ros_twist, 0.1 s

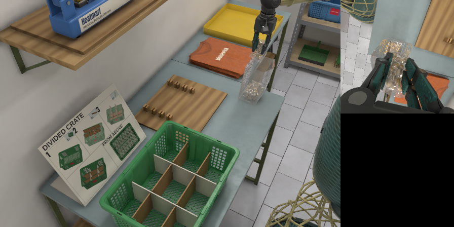R 562 -400 306, 2 3 -100, 100 1 2, 30. Camera 234 889 1134, 39 -60 -70, -85 -52 -2

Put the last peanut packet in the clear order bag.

twist: {linear: {x: -0.006, y: -0.004, z: -0.010}, angular: {x: -0.03, y: 0.02, z: 0.00}}
gripper: {position: 0.029}
